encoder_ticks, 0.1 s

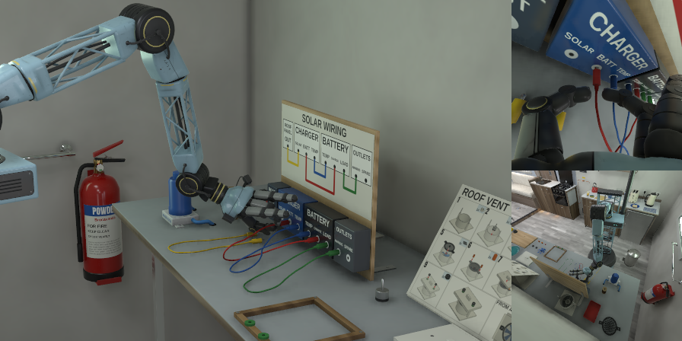R joints 1 65 6 100 51 -54 25, 872 -123 57, 65 -58 -49, -17 -74 65, 16, tips 0 -21 158, 30 121 160, 0 19 160, -30 125 157. Torso joints 660. Camera -490 -1793 780, 59 77 -25, 79 -61 0
2063,2784,2115,3189,2633,1430,2329,16,0,-21,158,30,121,160,0,19,160,-30,125,157,660

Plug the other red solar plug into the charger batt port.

2063,2784,2115,3189,2633,1431,2328,9,0,-18,158,30,125,157,0,14,160,-30,125,157,660
